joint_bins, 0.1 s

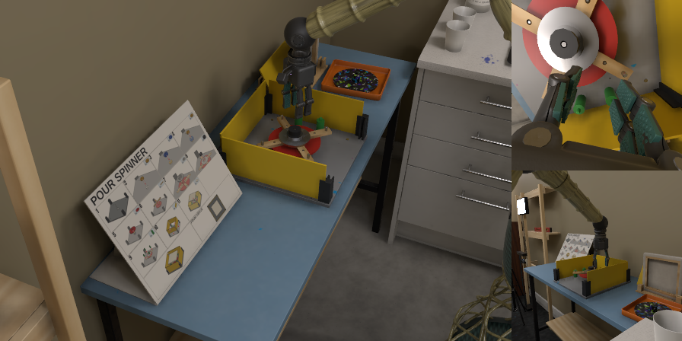R joints 144 -1 8 88 -5 -57 136, 820 -147 114, 0 0 -100, 80 -59 0, 50. Torso joints 460. Base. Camera 331 1327 1173, 30 -71 -64, -92 -38 -1

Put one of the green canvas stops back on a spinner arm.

125 138 133 126 116 127 96 106 128 128 128 128
